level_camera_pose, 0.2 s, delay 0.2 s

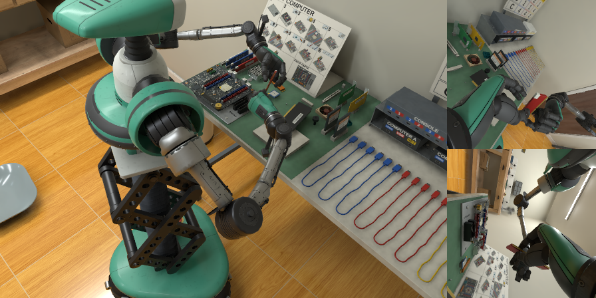R 128 922 1075, 26 26 93, -89 -32 34, 0, tips 15 41 125, 16 56 125, 7 45 63, -10 43 56, -22 42 51. L 159 881 1120, -18 24 -95, -93 -35 9, 26, tips 15 -26 125, 24 -67 125, 6 -68 126, -10 -40 66, -21 -39 60. Base. Camera 1964, -1 74 67, 100 1 0
R532730519526526593411468534000t500500500i500500500m500500500r500500500l500500500 L540720530482524405407465509026t500500500i500500500m500500500r500500500l500500500 B500500500

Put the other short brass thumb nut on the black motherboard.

Rt502513496i502487495m500499501 L539719526482525405407465509026
